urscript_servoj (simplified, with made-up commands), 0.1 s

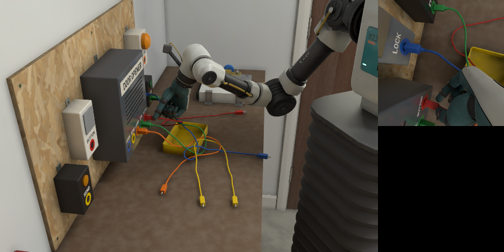R joints 16 24 110 10 -99 148, 512 -387 125, 80 18 -57, -36 -61 -70, 0, tips 8 36 123, 16 59 126, 6 44 74, -10 40 66, -22 39 59. Torso joints 388. Base. Camera 792 683 700, -30 -82 -49, -93 35 -2
servoj([0.2783, 0.4145, 1.9170, 0.1830, -1.7333, 2.5846])
rq_move(255)
set_thumb([0.008, 0.036, 0.123])
set_index([0.016, 0.059, 0.126])
set_middle([0.006, 0.044, 0.074])
set_ring([-0.010, 0.040, 0.066])
set_little([-0.022, 0.039, 0.059])
set_torso([0.388])
set_base([0.000, 0.000, 0.0000])

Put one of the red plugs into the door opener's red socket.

servoj([0.2928, 0.4091, 1.8994, 0.1762, -1.7274, 2.5834])
set_thumb([0.015, 0.038, 0.125])
set_index([0.016, 0.053, 0.126])
set_little([-0.021, 0.039, 0.059])
